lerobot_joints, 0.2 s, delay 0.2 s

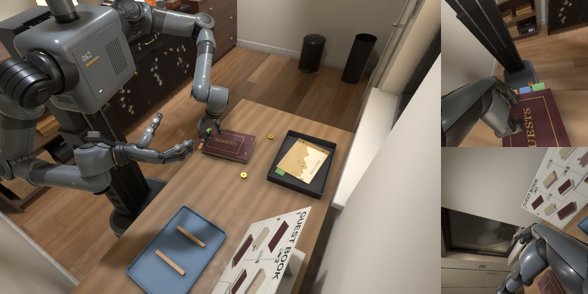R joints -33 22 8 134 -89 33 -127, 431 -171 363, 41 89 21, 87 -32 -38, 96, tips 17 -13 122, 29 106 123, 6 107 125, -18 107 121. L joints 57 51 -80 114 83 -79 -86, 427 116 77, 31 20 -93, 88 30 35, 32, tips 17 -22 123, 26 -71 124, 6 -71 124, -13 -40 67. Torso joints 743. Camera 716 -585 812, -24 64 -73, 95 30 -5
{"right_j1.pos": -32.9, "right_j2.pos": 22.1, "right_j3.pos": 7.6, "right_j4.pos": 134.1, "right_j5.pos": -89.5, "right_j6.pos": 33.3, "right_j7.pos": -127.2, "right_grip.pos": 100, "right_thumb_x.pos": 16.8, "right_thumb_y.pos": -12.7, "right_thumb_z.pos": 121.9, "right_index_x.pos": 29.1, "right_index_y.pos": 106.0, "right_index_z.pos": 123.5, "right_middle_x.pos": 5.6, "right_middle_y.pos": 107.0, "right_middle_z.pos": 124.6, "right_ring_x.pos": -18.0, "right_ring_y.pos": 106.8, "right_ring_z.pos": 121.1, "left_j1.pos": 57.3, "left_j2.pos": 50.7, "left_j3.pos": -79.9, "left_j4.pos": 113.8, "left_j5.pos": 82.6, "left_j6.pos": -78.9, "left_j7.pos": -85.6, "left_grip.pos": 33, "left_thumb_x.pos": 16.9, "left_thumb_y.pos": -22.4, "left_thumb_z.pos": 123.1, "left_index_x.pos": 25.7, "left_index_y.pos": -70.7, "left_index_z.pos": 124.2, "left_middle_x.pos": 5.6, "left_middle_y.pos": -71.4, "left_middle_z.pos": 124.2, "left_ring_x.pos": -13.1, "left_ring_y.pos": -39.9, "left_ring_z.pos": 66.8, "t1.pos": 742.9}

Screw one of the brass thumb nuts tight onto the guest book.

{"right_j1.pos": -32.8, "right_j2.pos": 22.2, "right_j3.pos": 7.6, "right_j4.pos": 133.9, "right_j5.pos": -89.3, "right_j6.pos": 33.4, "right_j7.pos": -127.3, "right_grip.pos": 100, "right_thumb_x.pos": 16.8, "right_thumb_y.pos": -12.7, "right_thumb_z.pos": 121.9, "right_index_x.pos": 29.1, "right_index_y.pos": 105.9, "right_index_z.pos": 123.5, "right_middle_x.pos": 5.6, "right_middle_y.pos": 107.0, "right_middle_z.pos": 124.6, "right_ring_x.pos": -18.0, "right_ring_y.pos": 106.8, "right_ring_z.pos": 121.1, "left_j1.pos": 56.6, "left_j2.pos": 43.0, "left_j3.pos": -74.8, "left_j4.pos": 99.8, "left_j5.pos": 88.0, "left_j6.pos": -76.6, "left_j7.pos": -61.8, "left_grip.pos": 34, "left_thumb_x.pos": 17.0, "left_thumb_y.pos": -22.2, "left_thumb_z.pos": 123.1, "left_index_x.pos": 25.2, "left_index_y.pos": -70.8, "left_index_z.pos": 124.2, "left_middle_x.pos": 5.6, "left_middle_y.pos": -71.5, "left_middle_z.pos": 124.2, "left_ring_x.pos": -13.1, "left_ring_y.pos": -39.9, "left_ring_z.pos": 66.8, "t1.pos": 742.9}
